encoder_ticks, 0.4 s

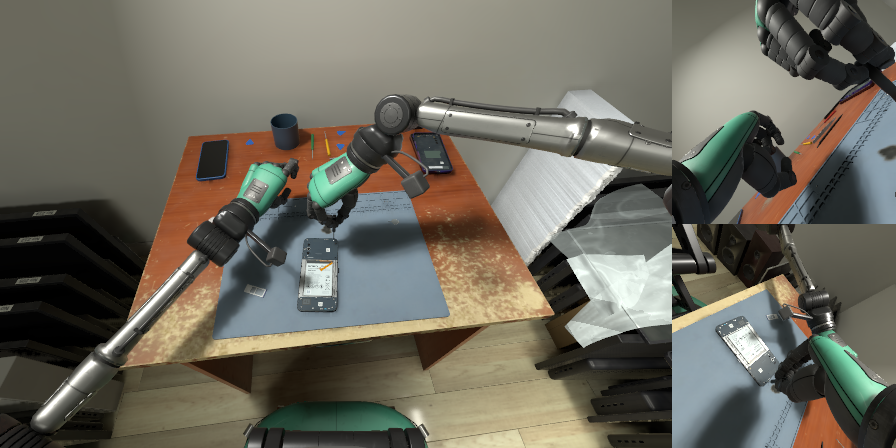R joints 92 33 -95 94 109 -56 -57, 467 4 846, 9 -3 -100, -29 95 -6, 0, tips 13 38 125, 21 48 122, 4 54 122, -9 33 67, -19 34 62. L joints 15 30 -27 103 -3 -7 23, 590 99 824, 73 -26 -63, -52 38 -76, 10, tips 17 -29 107, 18 -65 108, 6 -43 74, -10 -40 66, -21 -40 60. Torso joints 218. Base. Head 0 44. Camera 148 0 1259, 60 0 -80, 0 -100 0
3097,2424,962,3114,3285,1407,1403,0,13,38,125,21,48,122,4,54,122,-9,33,67,-19,34,62,2216,2384,1739,3215,2018,1967,2312,10,17,-29,107,18,-65,108,6,-43,74,-10,-40,66,-21,-40,60,218,0,0,2048,2050,2548

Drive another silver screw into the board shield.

3135,2448,911,3179,3199,1504,1626,0,11,46,122,20,47,122,5,49,120,-9,33,67,-18,34,63,2217,2384,1739,3216,2018,1966,2313,10,17,-28,107,18,-65,108,6,-43,74,-10,-40,65,-21,-40,60,217,0,0,2048,2050,2547
